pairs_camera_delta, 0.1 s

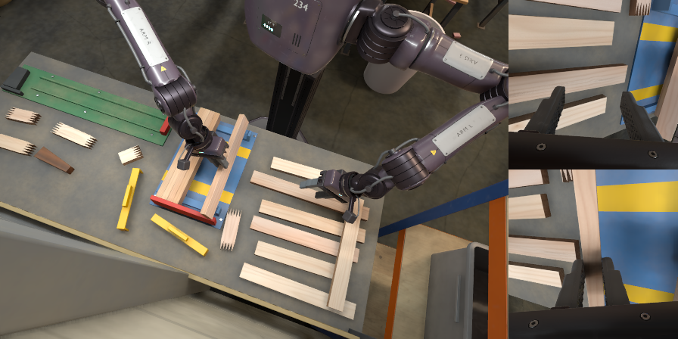R -102 -18 864, 33 47 82, -90 -11 43, 18. L 171 62 836, -59 15 79, -75 -46 -47, 60. Base. Camera 933, 6 -38 -92

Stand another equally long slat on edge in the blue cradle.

R: position x=-18 y=-12 z=+6 rotation rx=+2.4 ry=-6.4 rz=+3.4 grip=-18 | L: position x=+53 y=+26 z=+0 rotation rx=-1.8 ry=+5.9 rz=-2.0 | base forward=+0 left=+0 turn_left=+0.0
